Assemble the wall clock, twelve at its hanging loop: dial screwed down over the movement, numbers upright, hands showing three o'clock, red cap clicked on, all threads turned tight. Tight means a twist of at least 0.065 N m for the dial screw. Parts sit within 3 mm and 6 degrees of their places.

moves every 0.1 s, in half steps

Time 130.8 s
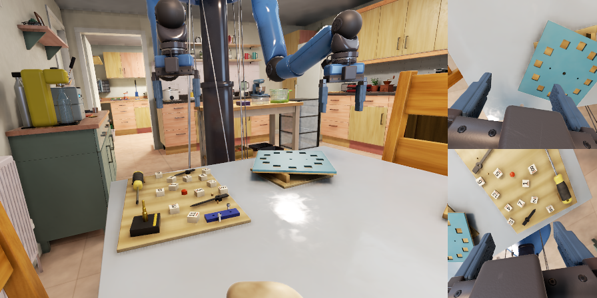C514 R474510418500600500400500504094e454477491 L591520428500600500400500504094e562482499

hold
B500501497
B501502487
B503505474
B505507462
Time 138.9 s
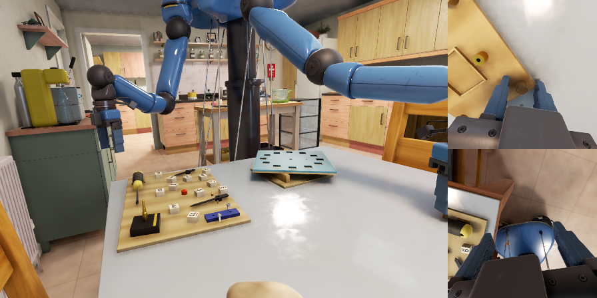C514 R410544445500600500425500566094e440511515 L615563355500600500400500507040e574488422

hold
L500500502500500500460
hold
hold
L500498500
hold
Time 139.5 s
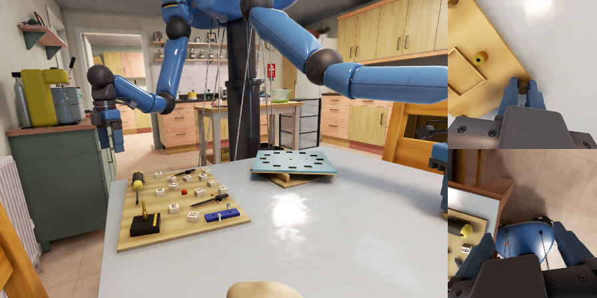C514 R410544445500600500425500566094e440511515 L615563355500600500400500507016e574488422

hold
L498498500500502500500
L489498506500508500500
L476498513500518500500
L461498520500526500500
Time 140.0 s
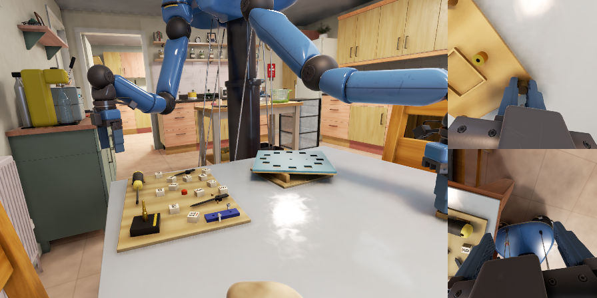C514 R410544445500600500425500566094e440511515 L612563357500600500401500516016e572491424

L450498525500532500500
L449498529500536500500
L449498529500538500500
L448498527500538500500
L449500529500536500500
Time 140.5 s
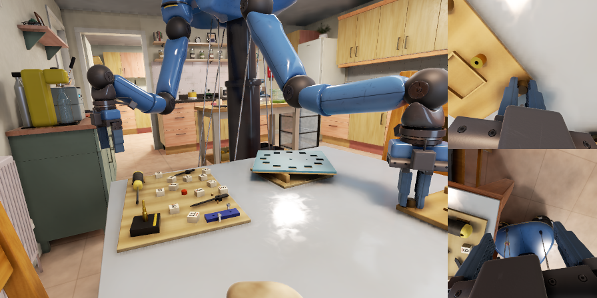C514 R410544445500600500425500566094e440511515 L598563364500600500413500549016e562504434

L449500529500536500500
L447498529500538500500
L447498529500538500500
L447498529500536500500
L449498529500536500500
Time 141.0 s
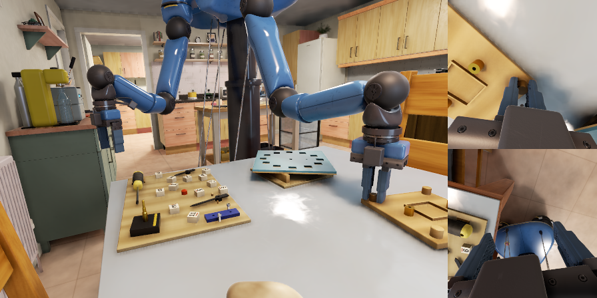C514 R410544445500600500425500566094e440511515 L584563372500600500435500576016e554512445

L449498529500538500500
L448498527498538500500
L448498527498536500500
L449498529500536500500
L449498529500538500500
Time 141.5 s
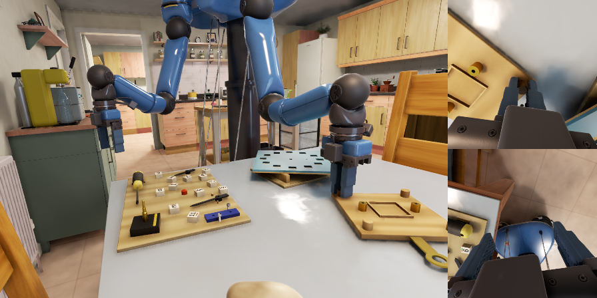C514 R410544445500600500425500566094e440511515 L571563379500600500462500592016e547516454

L448498527500538500500
L448498527500536500500
L449498529500536500500
L453498528500536500500
L462498522500528500500
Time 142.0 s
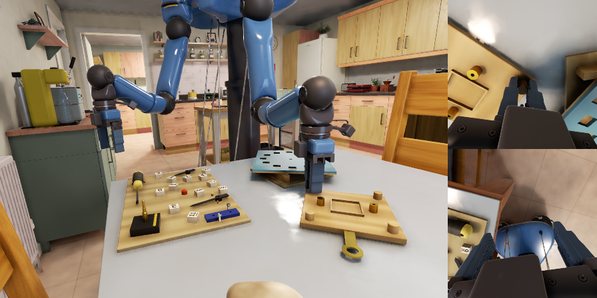C514 R410544445500600500425500566094e440511515 L556563387500600500498500600016e542519464

L474498514498518500500
L487498507498510500500
hold
hold
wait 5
L500496500500504500500
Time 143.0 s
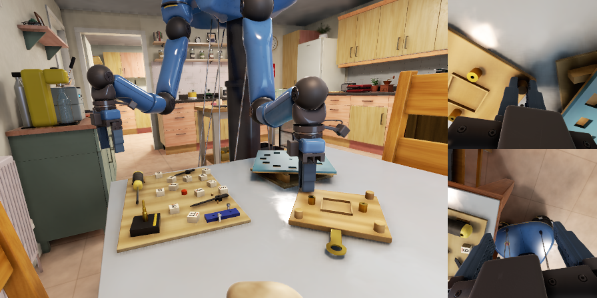C514 R410544445500600500425500566094e440511515 L554563389500600500504500600016e541520466

L500496500500508500500
L500498500500516500500
L500498500500522500500
L500498500500528500500
L500498500500532500500
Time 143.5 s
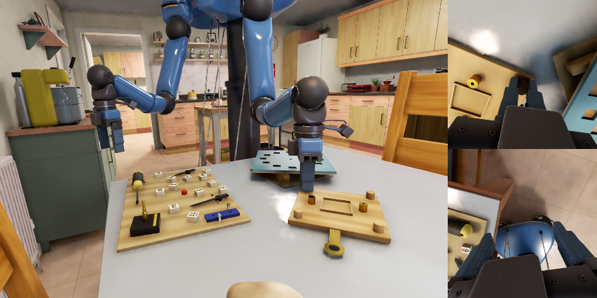C514 R410544445500600500425500566094e440511515 L554562389500600500520500598016e541520466

L500498500498530500500
L500498500498528500500
L498498500500524500500
L498496500500518500500
hold
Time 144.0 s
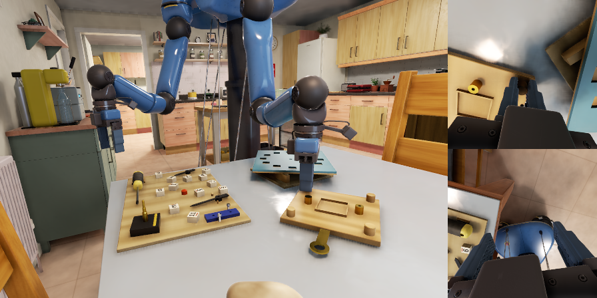C514 R410544445500600500425500566094e440511515 L554562389500600500542500591016e541520466

L500498500
hold
hold
L504498501498506500500
L509498502500512500500
L515498505500520500500
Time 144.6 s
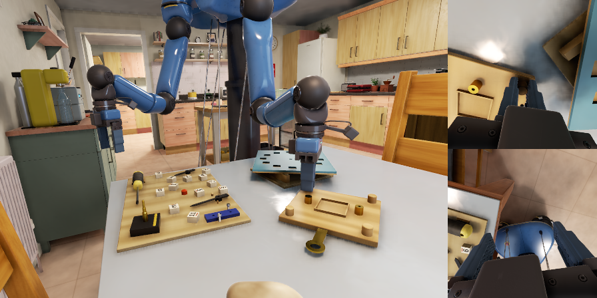C514 R410544445500600500425500566094e440511515 L555562389500600500548500587016e541520466

L520498508500526500500
L522498508498530500500
L520496506498530500500
L515496503500522500500
L511498502500516500500
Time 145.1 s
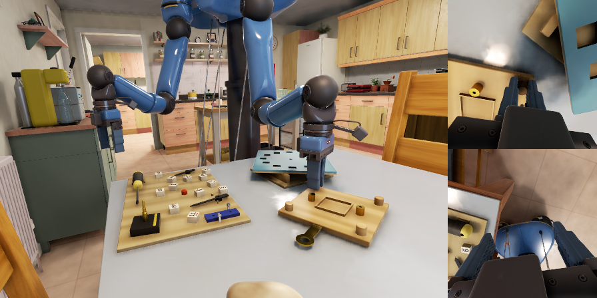C514 R410544445500600500425500566094e440511515 L560562390500600500567500574016e542520466

L506500501
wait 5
L498500500
hold
hold
hold
L500500500500502500514
hold
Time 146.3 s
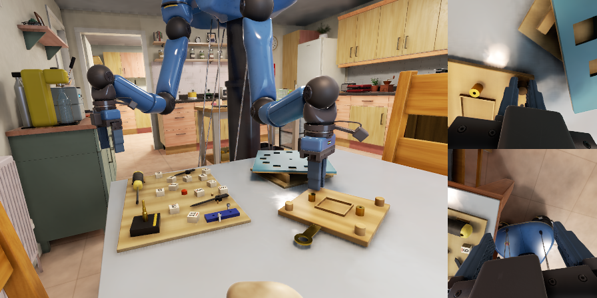C514 R410544445500600500425500566094e440511515 L561563391500600500569500572016e542520467

hold
hold
hold
hold
R496490499495500503500 L500486500496498499500
R487476497487500507500 L502464498487496497500
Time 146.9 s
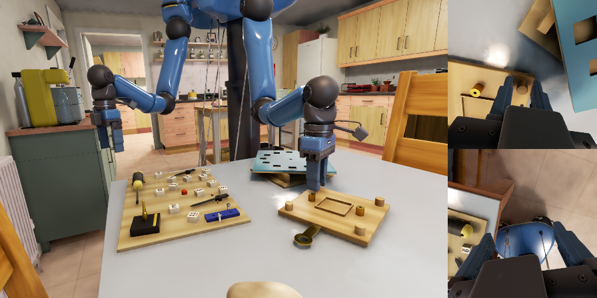C514 R410544445499600498425500566094e441511515 L560562390500600499569501572030e542520467

R467472499485500507500 L492438493483492495539
R446478503 L477418488485484499500
R435486503 L451424482488476502500
R441494502504500499500 L422450471491474504500
R443504502506500499500 L405476467495474507500
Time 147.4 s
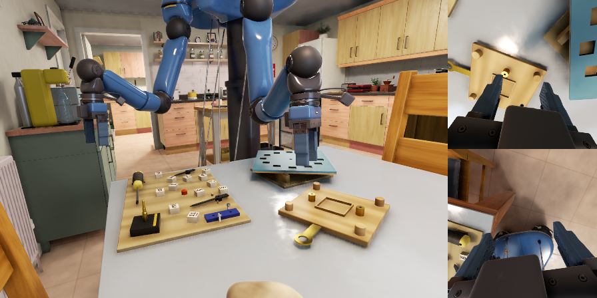C514 R397539445496600493425502566094e435509514 L550544386502599486556511582067e540520466

R437512503506500499500 L399490466500474508500
R446520505505500497500 L397498464502474508500
R467526507509500494500 L395500467504474509500
R486520503507500496500 L395500467506474509500
R496508501504500499500 L397500466506474507500
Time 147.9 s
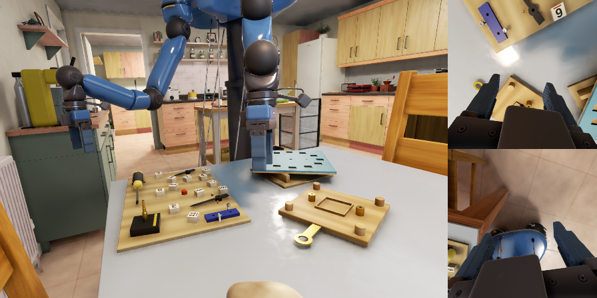C514 R385544446500600499425500566094e429505511 L522543377499599488533512594069e534517456

L399500466507474505500
L397500468509474504500
L397500468509474502500
L397500466506474501500
L397498466506474501500
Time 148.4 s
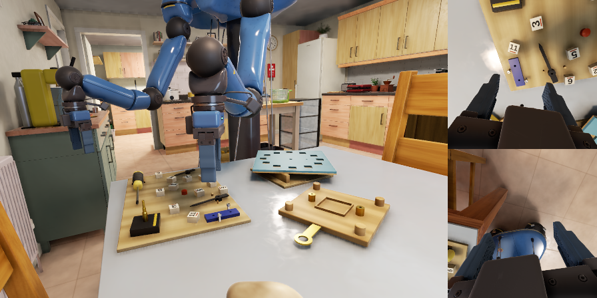C514 R385544446500600500425500566094e429505511 L497543368499600495511506599069e522510441

L399498468506474501500
L401500467506474501500
L401502467504474499500
L417506472502478500500
L441514482500484500500
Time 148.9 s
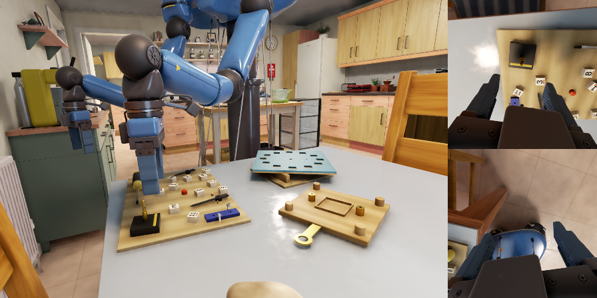C514 R385544446500600500425500566094e429505511 L467544359501600500485500599069e507496428

L469514490500490502500
L489506496
hold
L502500500498500500500
R500500500
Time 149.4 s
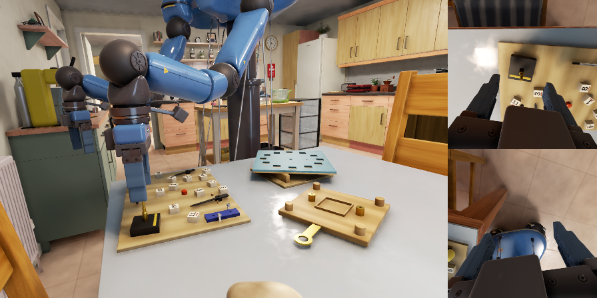C514 R385544446500600500425500566094e429505511 L463546358500600500480500598069e504493426

hold
L500512500
L502534500
L502552500
L502560500
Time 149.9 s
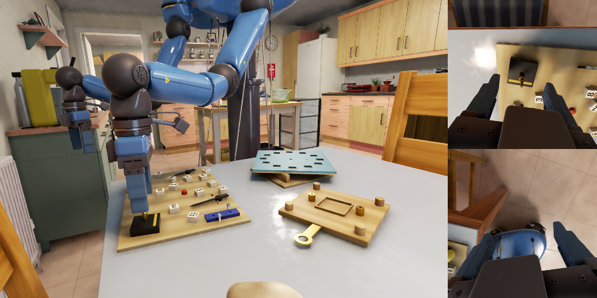C514 R385544446500600500425500566094e428505511 L463553357500600500480500598069e504494426

L500556500
L500546500
L500528500
hold
L500500500
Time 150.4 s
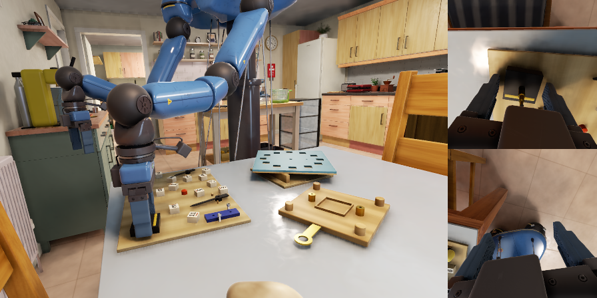C514 R385544446500600500425500566094e429505511 L463563357500600500480500598069e504493425

L500498500500500500460
L500500500500500500460
L500498500500500500460
L500498500500500500460
L500498500500500500490
L500500500500500500490
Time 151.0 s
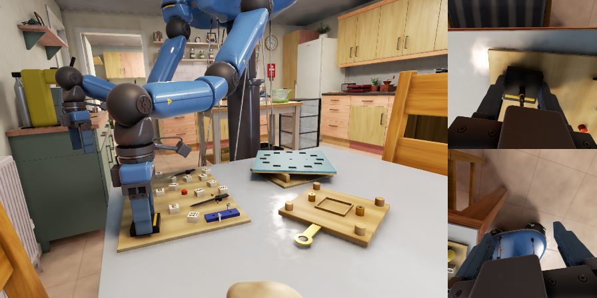C514 R385544446500600500425500566094e429505511 L463563357500600500480500598052e504493425

L500496500500500500490
L502474502
L506454501500496500500
L531448504500492500500
L563454507500488500500
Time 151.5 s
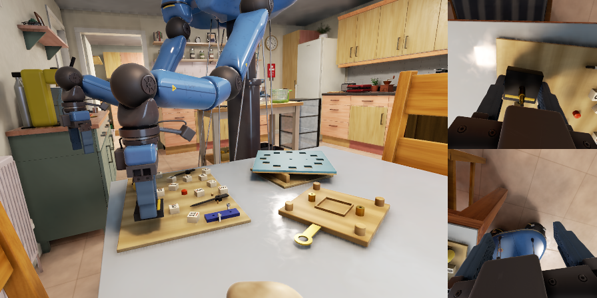C514 R385544446500600500425500566094e428505511 L468554358500600499477500597052e506495427

L590472510500484500500
L606488509502482500500
L612498509502482500500
L613500511500480500500
L613500511500480498500
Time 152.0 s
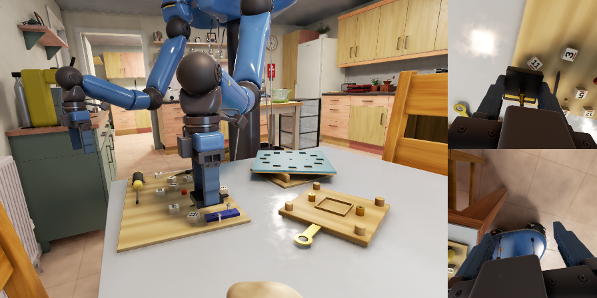C514 R385544446500600500425500566094e428505511 L497552360499600500460500592052e521506435

L613500511502482498500
L610500510502482500500
L610500510500482500500
L610500510500482498500
L611500512500482498500
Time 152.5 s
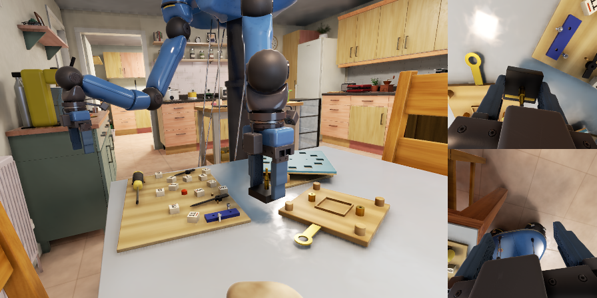C514 R385544446500600500425500566094e428505511 L527552363500600500445500583052e533511440

L611500512500482500500
L610498510500482500500
L610500510500482498500
L604506509500482498500
L579512506500486500500
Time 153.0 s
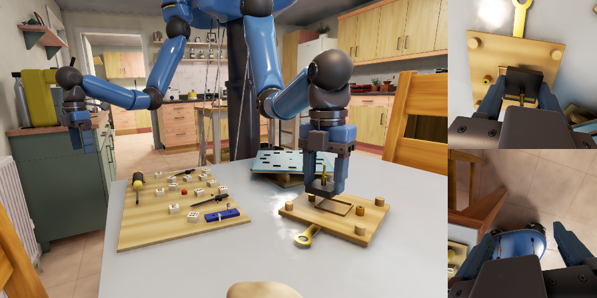C514 R385544446500600500425500566094e428505511 L556553366499600500431500573052e543512443

L550516504500490500500
L523512503
hold
hold
hold
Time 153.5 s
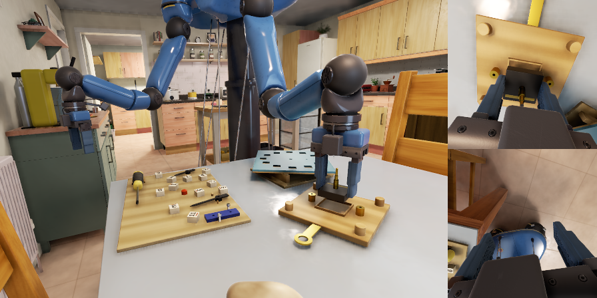C514 R385544446500600500425500566094e429505511 L561555366500600500429500571052e546512443

L500512500
L500524500
L498526500
L498520500
L500516500
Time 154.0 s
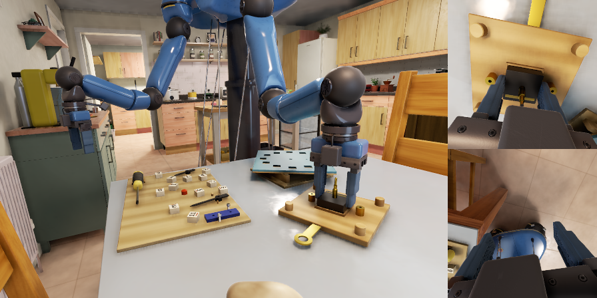C514 R385544446500600500425500566094e429505511 L561560366500600500429500571052e545512444

L500514500
hold
hold
L500500500500500500510
L500500500500500500507
hold
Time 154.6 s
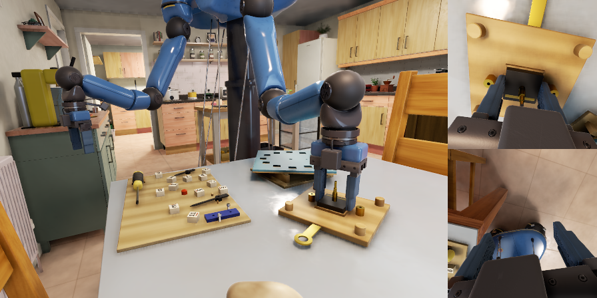C514 R385544446500600500425500566094e429505511 L561562366500600500429500571059e545513444

hold
L500496502
L500480502
L502460502500500498500
L505442505495500497500
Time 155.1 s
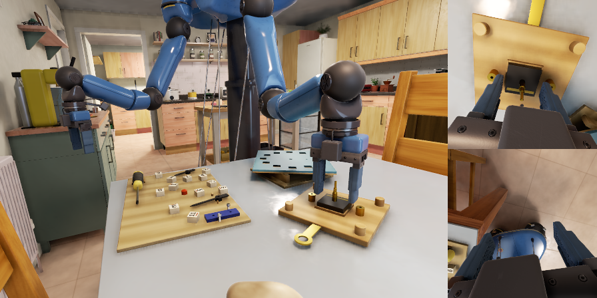C514 R385544446500600500425500566094e429505511 L561556366501600499429501571059e545512444

L507436515493500497500
L518448539493500497500
L531464561491500496500
L539480578491500496500
L540494584493500495500
